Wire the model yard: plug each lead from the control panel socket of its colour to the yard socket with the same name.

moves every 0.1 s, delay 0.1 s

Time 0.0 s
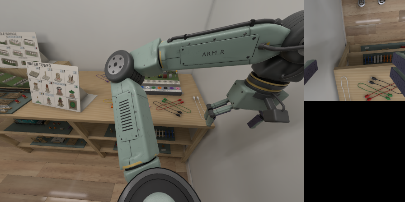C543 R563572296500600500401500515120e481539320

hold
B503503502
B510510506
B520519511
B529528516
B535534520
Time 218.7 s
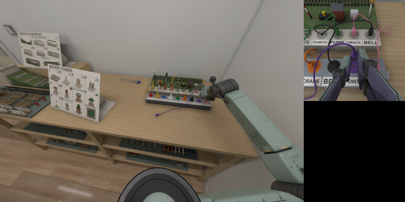C543 R585609378511570570599500484011e594588249

R499518498
R500514499
R500510500499500500500
R500509500496500500500
R500509500492500501500
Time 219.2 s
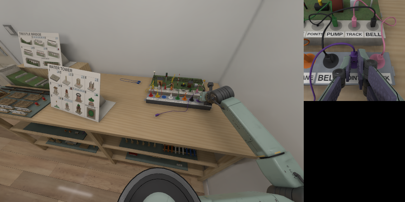C543 R584617377511570570599500484011e594593247

R500511501488500502500
R500513500486500502500
R500514500485500502500
R500513501486501502500
R501513501490501502500
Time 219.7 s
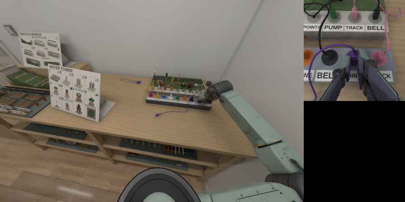C543 R585619378509581558599500485011e594587255

hold
R501508501
R501504501
R501503501
R501503501498500500500
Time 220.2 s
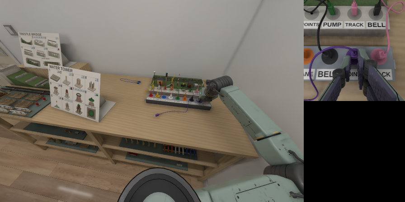C543 R584619378508585552599500484011e593584258

hold
hold
R500501500500500500500
hold
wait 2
R500501500500500500510
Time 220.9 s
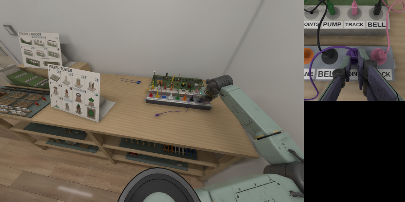C543 R584619378508585551599500484011e593583258

R500501500500500500507
hold
hold
R500497500
R500491497499500500500
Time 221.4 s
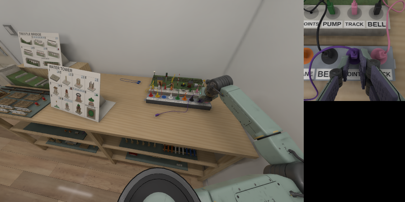C543 R584619378508585551599500484018e593584258

R499482493
R497468489499501500500
R492462488497503500500
R480466489493508500500
R465477491488513501500
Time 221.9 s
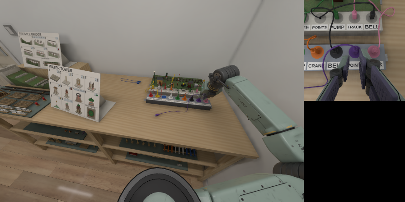C543 R582605373510587548598500481018e593576257

R450487491484519503500
R441494489480524505500
R440498488479525506500
R438502488479526508500
R439509488480526510500e475485543
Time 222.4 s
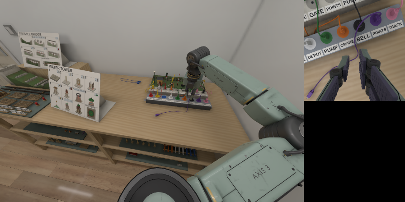C543 R555600367515598514584495447018e585559276

R441515488482526511500e478490534
R442520487483527513500e483502529
R443523487484526515500
R447523489486525515500
R455519490489521513500
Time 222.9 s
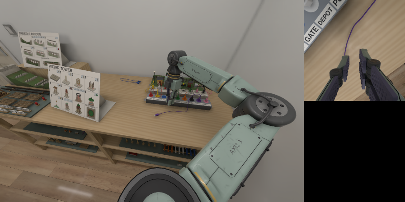C543 R525609360492598481554489416018e576557293

R470512493493514510500
R485507496497507506500
R495503499499503503500
R499501500
hold
